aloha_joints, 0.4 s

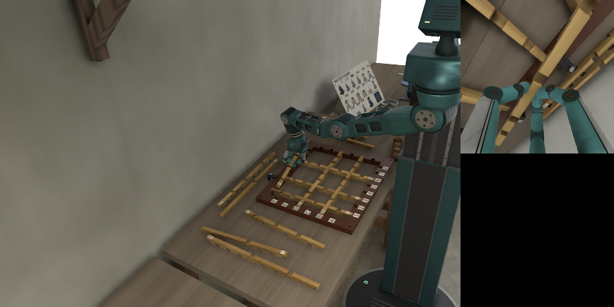R joints 101 59 33 -8 -111 -23, -26 -575 76, 6 -33 -94, 17 -93 34, 7, tips 0 -23 152, 6 3 148, -5 3 151. Torso joints 693. Base. Camera 1278 163 1072, -65 -55 -52, -58 81 -12
[1.760, 1.034, 0.571, -0.132, -1.935, -0.395, 0.05, 0.000, -0.023, 0.152, 0.006, 0.003, 0.148, -0.005, 0.003, 0.151, 0.693, 0.000, 0.000, 0.000]

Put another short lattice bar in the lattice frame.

[1.879, 0.937, 0.782, -0.428, -1.945, -1.130, 0.19, 0.001, 0.013, 0.130, -0.020, -0.019, 0.118, 0.021, -0.017, 0.126, 0.693, 0.000, 0.000, 0.000]
